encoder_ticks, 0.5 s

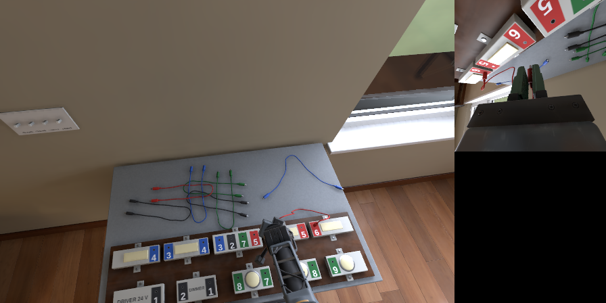R joints 7 -9 137 -17 27 38, 410 -67 107, 41 -19 -89, 50 87 5, 11. Torso joints 405. Base. Camera 190 156 1003, 54 -11 -84, -16 -99 2
2124,1943,3606,1849,2361,2476,11,405,0,0,2048

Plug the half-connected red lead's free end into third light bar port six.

2112,1941,3650,1768,2312,2511,0,405,0,0,2048
